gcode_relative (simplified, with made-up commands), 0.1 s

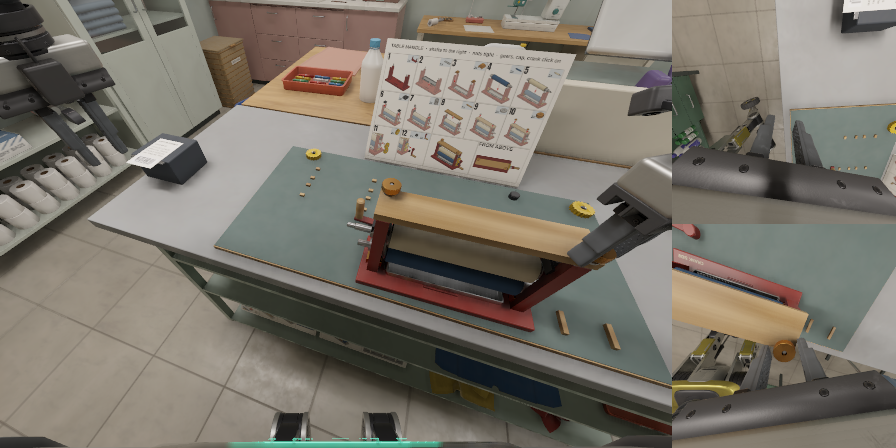R 275 -308 1080, 0 0 -100, 23 -97 0, 37. L 419 330 1119, 0 0 -100, 82 -57 0, 26. Base. Head 0 50. Camera 117 0 1315, 64 0 -77, 0 -100 0

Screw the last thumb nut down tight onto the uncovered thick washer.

T1 G91 G1 X0.0 Y0.0 Z0.0 A0.0 B0.0 C0.4 S21.0
